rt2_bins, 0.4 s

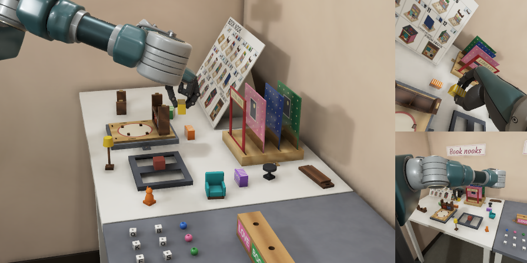R 491 -208 932, 0 0 -100, 83 -56 1, 17, tips 15 30 124, 23 62 125, 6 61 125, -10 42 56, -22 42 51. Base. Camera -440 -1279 1462, 62 67 -40, 74 -68 1

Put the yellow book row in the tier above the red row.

0 138 194 147 128 127 153 249 128 128 128 128 128 128 128 128 128 128 128 128 128 128 128 128 128 128
